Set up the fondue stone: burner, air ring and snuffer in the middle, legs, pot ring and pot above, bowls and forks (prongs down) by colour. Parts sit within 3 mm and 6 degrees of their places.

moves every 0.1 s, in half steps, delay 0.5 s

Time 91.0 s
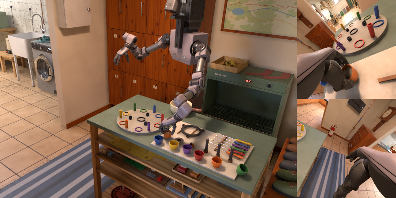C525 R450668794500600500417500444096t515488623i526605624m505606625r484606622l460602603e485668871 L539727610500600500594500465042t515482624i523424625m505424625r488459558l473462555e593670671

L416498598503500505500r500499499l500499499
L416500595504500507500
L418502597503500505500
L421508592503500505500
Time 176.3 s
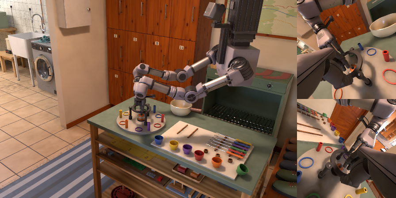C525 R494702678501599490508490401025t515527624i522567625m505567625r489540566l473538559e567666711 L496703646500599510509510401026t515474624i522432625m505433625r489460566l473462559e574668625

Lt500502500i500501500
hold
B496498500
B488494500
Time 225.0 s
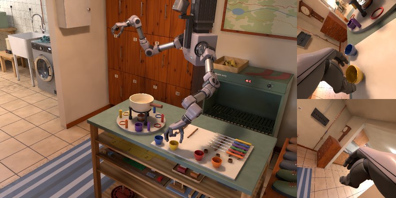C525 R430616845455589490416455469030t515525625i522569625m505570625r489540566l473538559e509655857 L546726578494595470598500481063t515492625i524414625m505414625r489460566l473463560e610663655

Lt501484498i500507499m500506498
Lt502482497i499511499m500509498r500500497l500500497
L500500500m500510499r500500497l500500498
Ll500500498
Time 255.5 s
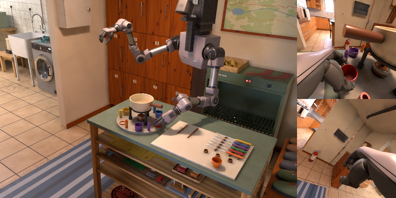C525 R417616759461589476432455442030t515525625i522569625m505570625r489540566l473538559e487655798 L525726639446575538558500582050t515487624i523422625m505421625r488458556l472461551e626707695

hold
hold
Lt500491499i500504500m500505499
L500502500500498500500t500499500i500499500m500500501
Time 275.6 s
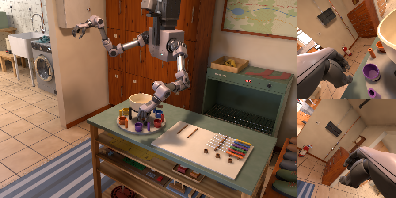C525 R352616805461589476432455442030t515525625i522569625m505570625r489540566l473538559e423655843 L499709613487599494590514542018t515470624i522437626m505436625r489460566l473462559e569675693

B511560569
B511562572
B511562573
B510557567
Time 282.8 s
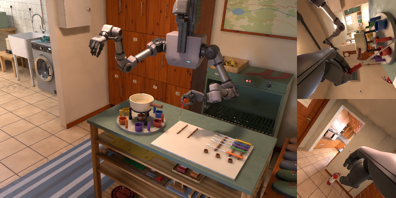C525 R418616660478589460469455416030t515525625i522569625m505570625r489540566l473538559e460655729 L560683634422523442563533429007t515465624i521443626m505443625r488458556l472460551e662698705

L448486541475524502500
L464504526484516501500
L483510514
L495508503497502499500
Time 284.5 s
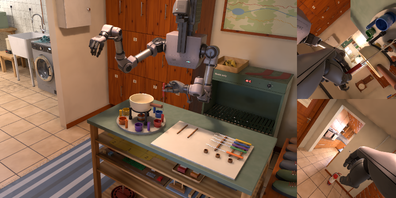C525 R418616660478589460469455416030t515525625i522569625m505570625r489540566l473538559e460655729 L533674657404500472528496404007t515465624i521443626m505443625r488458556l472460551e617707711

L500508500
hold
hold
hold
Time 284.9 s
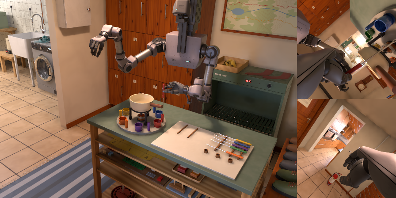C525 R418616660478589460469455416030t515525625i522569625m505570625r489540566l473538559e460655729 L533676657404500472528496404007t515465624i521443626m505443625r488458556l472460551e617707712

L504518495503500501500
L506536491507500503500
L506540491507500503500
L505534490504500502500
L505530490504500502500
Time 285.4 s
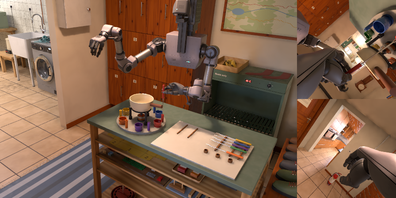C525 R418616660478589460469455416030t515525625i522569625m505570625r489540566l473538559e460655729 L533677657404500472528496404007t515465624i521443626m505443625r488458556l472460551e617708713

L505526490
L503524491503500501500
L503522491
L501514494
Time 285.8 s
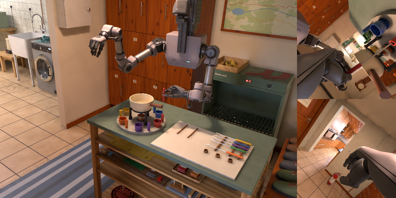C525 R418616660478589460469455416030t515525625i522569625m505570625r489540566l473538559e460655729 L534684656404500472528500404007t515465624i521443626m505443625r488458556l472460551e622708713

L502508499
Lt504482494r500499500l500499500
hold
L500500500500500500500
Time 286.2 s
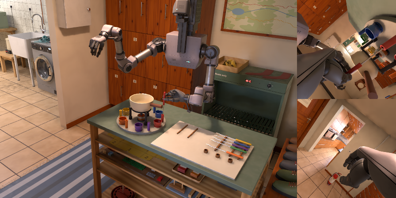C525 R418616660478589460469455416030t515525625i522569625m505570625r489540566l473538559e460655729 L535690654404499472528503404007t515465624i521443626m505443625r488458556l472460551e625708712

hold
hold
hold
L500500500
hold
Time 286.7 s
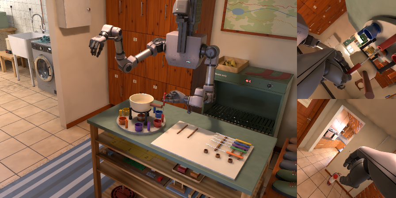C525 R418616660478589460469455416030t515525625i522569625m505570625r489540566l473538559e460655729 L535690653404498472528503404007t514465624i521443626m505443625r488457556l472459551e625708711

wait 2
Lt504483494i499510497
L500504500t502492498i500505499m500503499
L501506502502498499500t499500500i500500499m500500501
L501506502t500501500i500500499m500499500
Li500499500
Lt501500499i500499500m500499499
Lt501501500i500498500m500498500
Lt501505500i501495500m500495500r500500501l500500501
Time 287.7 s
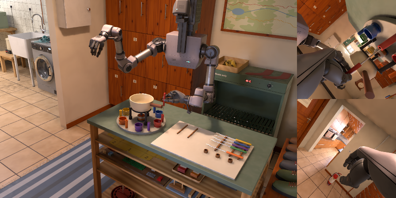C525 R418616660478589460469455416030t515525625i522569625m505570625r489540566l473538559e460655729 L535690653404498472528503404008t514466625i521443626m505443626r488457556l472459551e625708712

Lt500507500i501492500m500493500r500502505l500501504
L500500500t500504500i501494500r500503506l501503506
Lr500502507l501502506
Lr500501505
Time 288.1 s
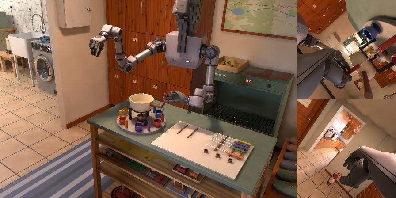C525 R418616660478589460469455416030t515525625i522569625m505570625r489540566l473538559e460655729 L535691653404499471529503404012t514468624i522441626m505441625r488457556l472459551e625708712

Ll500500502
Lr500500502
L503500501
L522496505l500500501
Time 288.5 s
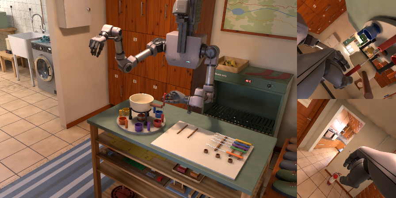C525 R418616660478589460469455416030t515525625i522569625m505570625r489540566l473538559e460655729 L535691653404499471529503404024t515473624i522433626m505434625r489460562l473462557e625708712

L543490510
L549472506502498499500
L547456491507494500500t500498500i500503500m500502500
L550466460521482499500t500497499i500503499
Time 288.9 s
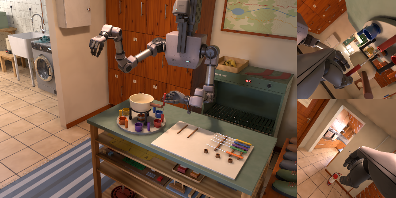C525 R418616660478589460469455416030t515525625i522569625m505570625r489540566l473538559e460655729 L535691653404499471529503404024t515473624i522433626m505434625r489460566l473462559e625708712

L558484431534472497500t501491498i500505499m500504499r500500498l500500499
L561494415538466496500t501500500i500501500m500501500r500499500l500501500
L562496409540464495500t500496499i500503499m500502499r500500499l500500499
L564500411541464497500t499503501i500499500m500499500r500500501l500500501
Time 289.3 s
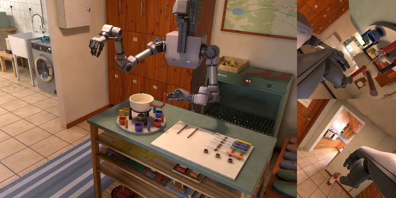C525 R418616660478589460469455416030t515525625i522569625m505570625r489540566l473538559e460655729 L545685654405500469531505405024t515473624i522434626m505434625r489460566l473462560e640706710

L566506414541462497500t500499500i500501500m500501500l500499500
L568514417542462494500t501495499i500503500m500503499r500500498l500500498
L568524425540462495500t500501501i500499501m500500501r500500501l500501500
L573536429541462497500r500500501l500501501
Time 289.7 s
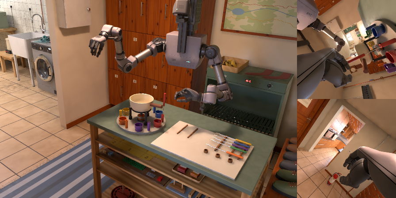C525 R418616660478589460469455416030t515525625i522569625m505570625r489540566l473538559e460655729 L559683636415515450552529420016t516468624i522437625m505437625r489460565l473463559e661697702

L576546434543462496500m500498501l500500501
L578552437542462494500i500499500
L578554440542462494500
L579556441542462494500
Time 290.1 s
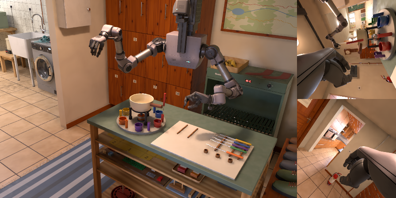C525 R418616660478589460469455416030t515525625i522569625m505570625r489540566l473538559e460655729 L574687618431536437572547449012t516466623i522439625m505439625r489460565l473462558e674688698

L583554441543460493500
L585548447542462494500
L591546450542462494500
L596542454541462493500
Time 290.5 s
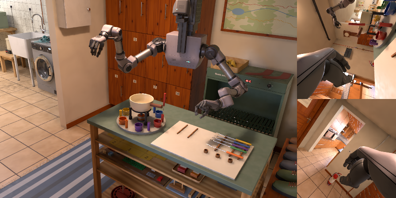C525 R418616660478589460469455416030t515525625i522569625m505570625r489540566l473538559e460655729 L591698604450558436582555486018t515469625i522437626m505437626r489460566l473462559e680683698

L601538458543462493500
L602532462542462494500
L606532462542462494500
L601530465541464493500
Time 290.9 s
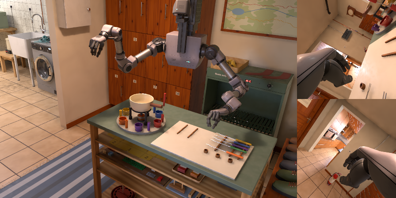C525 R418616660478589460469455416030t515525625i522569625m505570625r489540566l473538559e460655729 L610709593469579447582550527018t515469625i522436626m505437626r489460566l473462559e681681697

L592528466538468492500
L573534474530474495500
L547536484519484497500
L522528493508492497500
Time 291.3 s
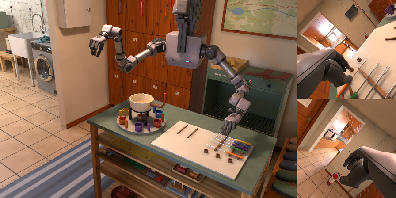C525 R418616660478589460469455416030t515525625i522569625m505570625r489540566l473538559e460655729 L633717585484594468571533562018t515469625i522436626m505437626r489460566l473462559e683676692

L506512498
hold
L500502500
hold
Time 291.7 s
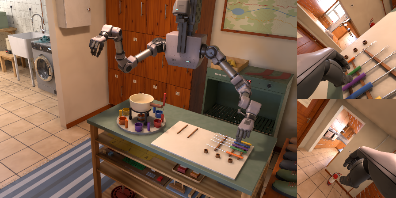C525 R418616660478589460469455416030t515525625i522569625m505570625r489540566l473538559e460655729 L649724580491599488559515580018t515469625i522436626m505437626r489460566l473462559e679676685

hold
L500516500503500501500
L500530500
L498534501
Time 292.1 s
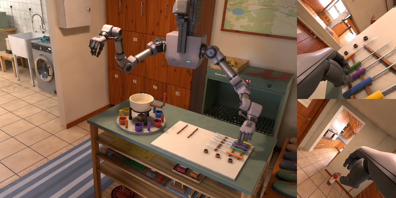C525 R418616660478589460469455416030t515525625i522569625m505570625r489540566l473538559e460655729 L650726580492599488558515580018t515469625i522436626m505437626r489460566l473462559e678677685

L500530500t500497500i500503500m500502500
L500518500t500493500i499506500m500506500
L500508500
Lt500494500i499506500m500506500
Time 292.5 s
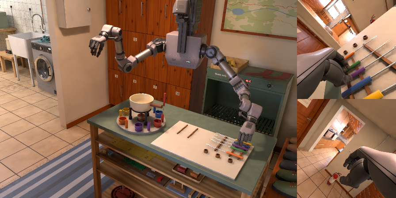C525 R418616660478589460469455416030t515525625i522569625m505570625r489540566l473538559e460655729 L650729580491599489558514580018t515469625i522436626m505437626r489460566l473462559e676678684

Lt501495498i500503499m500502499
Lt501488496i500506498m500505497r500500498l500500498
L501502502502500499500t502482493i499508496m500508495r500500497
L500502500t502481493i499509496r500500497l500500497
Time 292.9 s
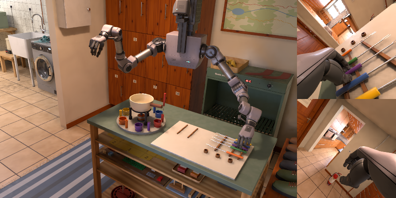C525 R418616660478589460469455416030t515525625i522569625m505570625r489540566l473538559e460655729 L650733580491599489558514581010t515465625i522440626m505440626r489460566l473462559e674680684

Lr500500497
L500496500r500500497l500500498
L498478501r500500497l500500498
L495458503496504501500
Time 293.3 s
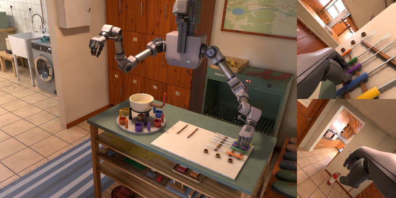C525 R418616660478589460469455416030t515525625i522569625m505570625r489540566l473538559e460655729 L650733580492599489558513581008t515464625i521442626m505441625r489460564l473462558e674680684

L474454515488512503500t502483494r500499497l500499498
L448456529478522507500
L425460542472530511500r500499497l500499498
L416462547467534512500
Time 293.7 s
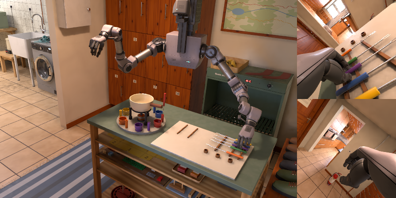C525 R418616660478589460469455416030t515525625i522569625m505570625r489540566l473538559e460655729 L650732580492599490558513581007t515464624i521441625m505442625r489460561l473462555e674679684

L411460551464538514500
L413462550464538514500r500498499l500499499
L414462547464538514500
L412462548463538512500
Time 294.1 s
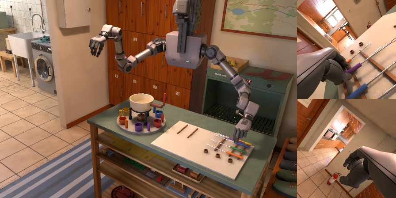C525 R418616660478589460469455416030t515525625i522569625m505570625r489540566l473538559e460655729 L639722585486596477568527568007t515464625i521441625m505442625r488459557l473461553e683675691

L414462547464536511500
L411462546464538514500
L412462545464538514500
L413462542465538513500
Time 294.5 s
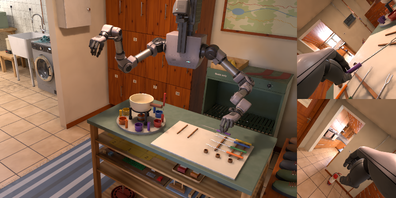C525 R418616660478589460469455416030t515525625i522569625m505570625r489540566l473538559e460655729 L620713595468585458580548537007t515464625i521441625m505442625r488457556l472460552e689672696

L421466540467534512500
L428468535472530511500
L447476525479522509500
L465486516484516505500
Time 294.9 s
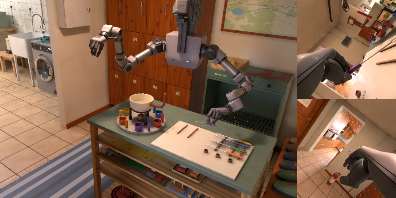C525 R418616660478589460469455416030t515525625i522569625m505570625r489540566l473538559e460655729 L600704605449568448580560500007t515464625i521442625m505442625r488457556l472460551e687674696

L482494509
L495498503498504501500
hold
hold
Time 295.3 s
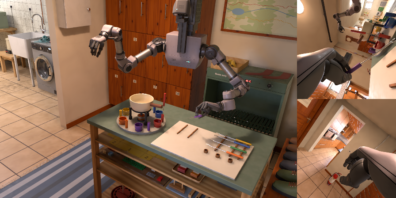C525 R418616660478589460469455416030t515525625i522569625m505570625r489540566l473538559e460655729 L584697613433553448572562470007t515464625i521442625m505442625r488457556l472460551e680682695

hold
hold
B504501500
B516504500
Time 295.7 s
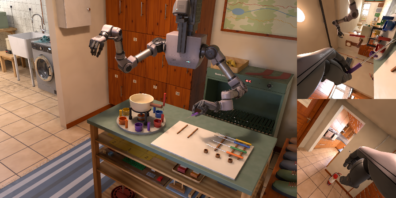C525 R418616660478589460469455416030t515525625i522569625m505570625r489540566l473538559e460655729 L582696614430550449570562465007t515464625i521442625m505442625r488457556l472460551e678683695

B532508500
L498496494 B543510500
B544511500
B535509500
B520505500
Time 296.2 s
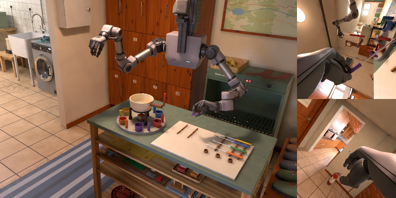C525 R418616658478589460469455416030t515525625i522569625m505570625r489540566l473538559e460655727 L582697612430551449570562465007t515464625i521442625m505442625r488457556l472460551e677683692

hold
hold
hold
hold
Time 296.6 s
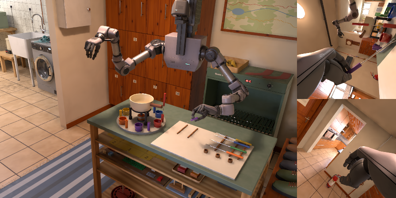C525 R414616640478589460469454416030t515525625i522569625m505570625r489540566l473538559e456655709 L578696593430550449570562465007t515464625i521442625m505442625r488457556l472460551e673683674

hold
hold
L484494508492506503500
L464486519484514505500
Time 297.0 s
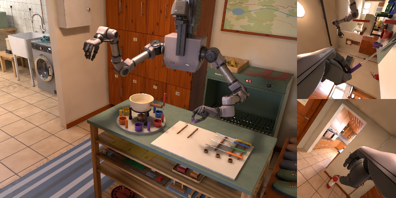C525 R414616639478589460469455416030t515525625i522569625m505570625r489540566l473538559e456655707 L577696592430550449570562465007t515464625i521442625m505442625r488457556l472460551e673683673

L442480528478524507500
L428474535472530509500
L415468539464536511500
L410466542463538512500
L408466541463538512500
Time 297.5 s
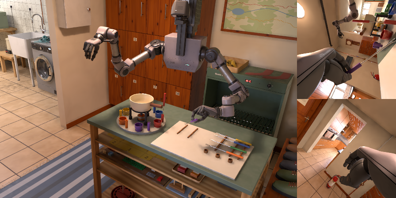C525 R414616639478589460469455416030t515525625i522569625m505570625r489540566l473538559e456655707 L575695594428547450568561460007t515464625i521442625m505442625r488457556l472460551e670686673

L410468542464538511500
L408466541463538512500
L406464542463538512500
L408464541463538510500
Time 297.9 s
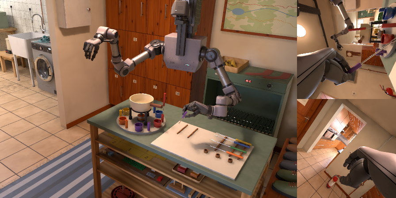C525 R414616639478589460469455416030t515525625i522569625m505570625r489540566l473538559e456655707 L558688602414531459551553432007t515464625i521442625m505442625r488457556l472460551e651695670

L408466539463538510500t501482493m500507497l500499499
L410466537464536511500
L419470536468534509500
L439488528476526506500
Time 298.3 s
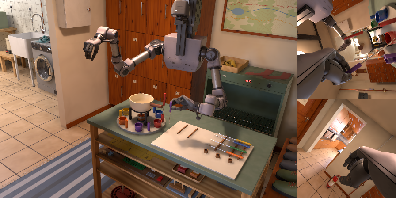C525 R414616639478589460469455416030t515525625i522569625m505570625r489540566l473538559e456655707 L537680612403513479524533409007t515464625i521442625m505442625r488457556l472460551e624699665

L459506517483516504500
L481514508491508501500
L494508502
hold
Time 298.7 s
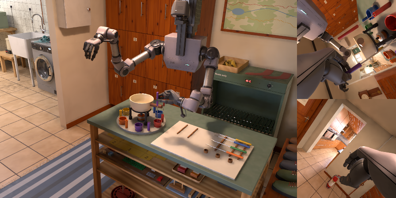C525 R414616639478589460469454416030t515525625i522569625m505570625r489540566l473538559e456655707 L517672621400502504496508400007t514464624i521442625m505441625r488457556l472459551e598692661

hold
hold
hold
hold
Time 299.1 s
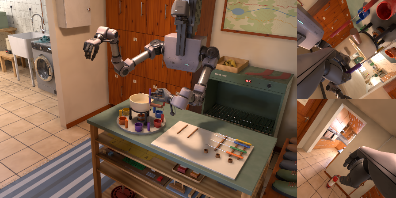C525 R414616639478589460469455416030t515525625i522569625m505570625r489540566l473538559e456655707 L510673625401500516484496401007t514464624i521442625m505441625r488457556l472459550e591689660

hold
L502500499
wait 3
L499500503
L500502507
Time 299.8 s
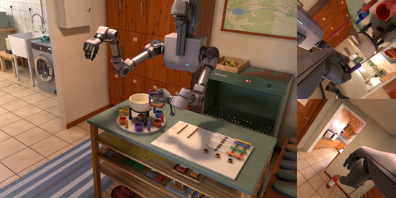C525 R414616639478589460469455416030t515525625i522569625m505570625r489540566l473538559e456655707 L510673625401501515485496401007t514464624i521442625m505441625r488457556l472459550e591689660

L500502512
L500502512t503483494
L499502506
L498504501
L500508500
L501510502
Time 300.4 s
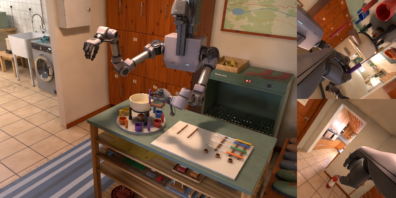C525 R414616639478589460469455416030t515525625i522569625m505570625r489540566l473538559e456655707 L510674626401501515485496401007t514464624i521442625m505441625r488457556l472459550e591690662

L500510500
L500500500
hold
hold
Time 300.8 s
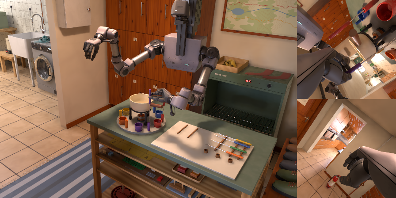C525 R414616639478589460469455416030t515525625i522569625m505570625r489540566l473538559e456655707 L510674627401501515485496401007t515464624i521441625m505441625r488457556l472459550e591691662

hold
hold
hold
L500496500
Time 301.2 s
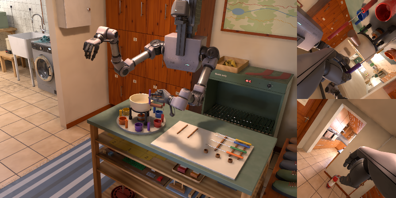C525 R414616639478589460469455416030t515525625i522569625m505570625r489540566l473538559e456655707 L510675627401501515485496401007t515464624i521441625m505441625r488457556l472459550e591691663

L500492500
L500490500
L500492500
hold
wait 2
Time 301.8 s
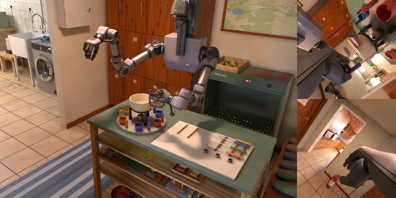C525 R414616639478589460469455416030t515525625i522569625m505570625r489540566l473538559e456655707 L510675627401501515485496401007t515464624i521441625m505441625r488457556l472459550e591691662

L501500497
L498502494
L497504492
hold
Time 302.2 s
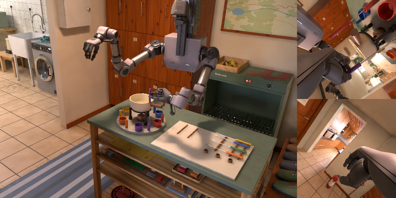C525 R414616639478589460469455416030t515525625i522569625m505570625r489540566l473538559e456655707 L510673627401501515485496401007t515464624i521441625m505441625r488457556l472459550e591691662

L499504498
L500508500
L500510500
L500510500
L500508500
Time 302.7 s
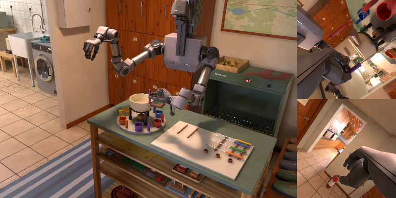C525 R414616639478589460469455416030t515525625i522569625m505570625r489540566l473538559e456655707 L509674626401501515485496401007t515464624i521441625m505441625r488457556l472459550e590690661

hold
hold
hold
L502518499503500501500
